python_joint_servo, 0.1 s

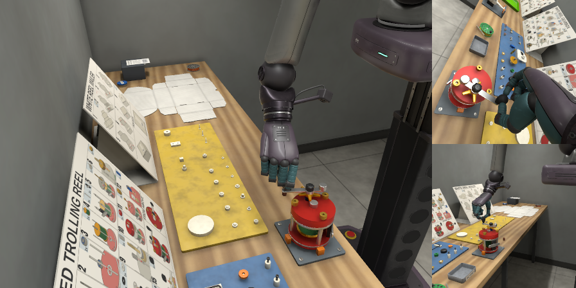R joints -27 60 -12 111 -73 -43 19, 409 217 148, 0 0 -100, 17 99 0, 8, tips 17 29 106, 18 60 108, 6 44 73, -10 40 65, -22 39 59. Torso joints 886. Base. Camera 629 773 614, -11 -84 -53, -99 15 -3
arm.servo_j([-0.468, 1.050, -0.201, 1.944, -1.274, -0.747, 0.334])
arm.gripper.move(0.008)
arm.move_thumb(0.017, 0.029, 0.106)
arm.move_index(0.018, 0.060, 0.108)
arm.move_middle(0.006, 0.044, 0.073)
arm.move_ring(-0.010, 0.040, 0.065)
arm.move_little(-0.022, 0.039, 0.059)
torso.move(0.886)
base.move(0.000, 0.000, 0.000)

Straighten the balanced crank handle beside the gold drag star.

arm.servo_j([-0.467, 1.049, -0.201, 1.950, -1.260, -0.745, 0.330])
arm.gripper.move(0.000)
arm.move_thumb(0.018, 0.037, 0.103)
arm.move_index(0.019, 0.053, 0.104)
arm.move_middle(0.006, 0.044, 0.070)
arm.move_ring(-0.010, 0.040, 0.063)
arm.move_little(-0.020, 0.039, 0.057)
